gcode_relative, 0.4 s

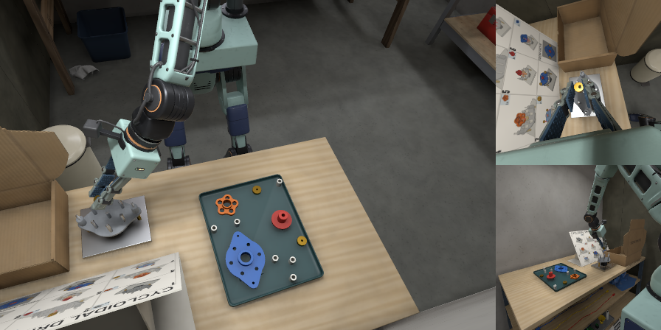R 522 -309 171, 10 -62 -78, -99 -15 -1, 20. Base. Camera 905 -142 806, -51 21 -83, 27 96 8

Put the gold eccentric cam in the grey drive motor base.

G91 G1 X-0.4 Y-3.6 Z-32.6 A0.0 B0.0 C0.0 S0.0
